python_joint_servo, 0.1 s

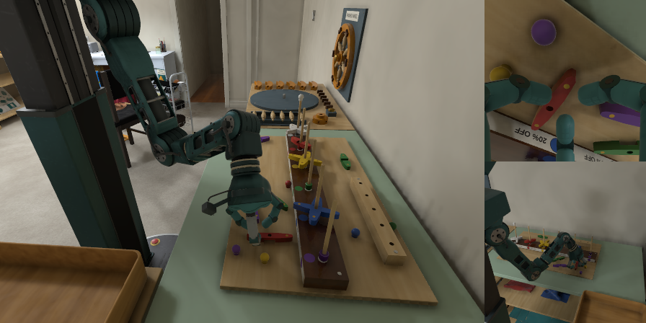R joints 30 20 104 -28 -92 -129, 457 -257 32, 16 1 -99, -6 100 0, 29, tips 0 -23 136, 19 11 136, -20 11 136. Torso joints 620. Base. Camera 476 -694 476, -10 85 -51, 99 11 -1
arm.servo_j([0.516, 0.342, 1.812, -0.486, -1.609, -2.247])
arm.gripper.move(0.029)
arm.move_thumb(0.000, -0.023, 0.136)
arm.move_index(0.019, 0.011, 0.136)
arm.move_middle(-0.020, 0.011, 0.136)
torso.move(0.620)
base.move(0.000, 0.000, 0.000)

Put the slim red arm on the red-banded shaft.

arm.servo_j([0.516, 0.326, 1.784, -0.486, -1.568, -2.226])
arm.gripper.move(0.030)
arm.move_thumb(0.000, -0.024, 0.137)
arm.move_index(0.020, 0.011, 0.136)
arm.move_middle(-0.020, 0.012, 0.136)
